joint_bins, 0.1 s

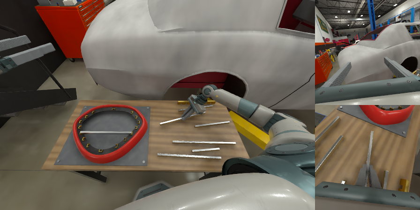R joints 23 56 -37 97 -96 73 -68, 512 -340 28, 1 47 -88, 100 -2 0, 12. L joints 39 46 -5 118 -102 55 -5, 674 254 545, 73 -68 -7, -68 -73 -1, 128. Torso joints 868. Base. Camera 129 -24 731, 60 -19 -77, -30 -95 0

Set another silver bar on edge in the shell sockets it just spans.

134 129 129 136 128 133 141 0 128 128 128 128 128 128 128 255 128 128 128 128
